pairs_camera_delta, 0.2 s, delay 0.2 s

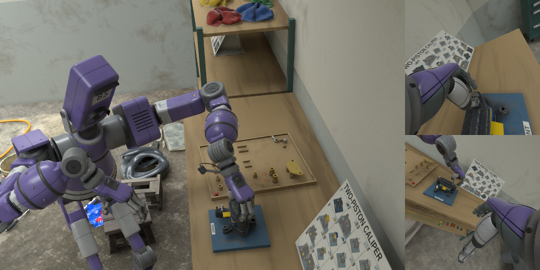R -229 229 1359, 8 83 56, 99 1 -16, 96, tips 15 -12 123, 21 106 124, 4 106 125, -13 107 122. L 127 262 1521, 11 85 51, -56 -37 74, 21, tips 15 -29 124, 24 -65 125, 6 -65 125, -10 -40 66. Base. Camera 2014, -7 -83 -55

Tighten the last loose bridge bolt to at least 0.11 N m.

R: position x=+0 y=+1 z=+0 | L: position x=+0 y=+2 z=-1 rotation rx=-4.2 ry=-42.6 rz=-28.9 grip=-1 thumb thumb_x=+0 thumb_y=+0 thumb_z=+0 index index_x=+0 index_y=+0 index_z=+0 middle middle_x=+0 middle_y=+0 middle_z=+0 ring ring_x=+0 ring_y=+0 ring_z=+0 | base forward=+0 left=+0 turn_left=+0.0
